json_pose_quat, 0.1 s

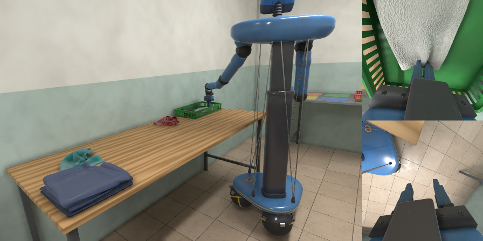R 402 -171 91, 15 4 -99, 99 -1 15, 50. L 616 461 29, 2 -1 -100, 62 78 0, 8. Base. Camera -1683 546 505, 96 9 -26, 8 -100 -5
{"right": {"position": [0.402, -0.171, 0.091], "rotation": [0.039, 0.707, 0.703, 0.067], "gripper": 0.050}, "left": {"position": [0.616, 0.461, 0.029], "rotation": [0.011, 0.329, 0.944, -0.004], "gripper": 0.008}, "base": [0.000, 0.000, 0.000]}

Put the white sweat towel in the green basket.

{"right": {"position": [0.402, -0.170, 0.091]}, "left": {"position": [0.614, 0.463, 0.041], "rotation": [0.033, 0.329, 0.944, -0.012], "gripper": 0.006}}
